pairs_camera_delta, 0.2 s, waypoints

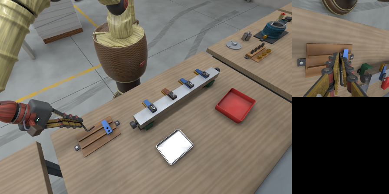R -286 102 569, 50 27 82, 53 -85 -3, 5. Base. Camera 1501, -3 -60 -80

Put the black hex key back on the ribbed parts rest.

position x=-9 y=+14 z=+16 rotation rx=+6.0 ry=-0.4 rz=+10.1 grip=-5 | base forward=+0 left=+0 turn_left=+0.0
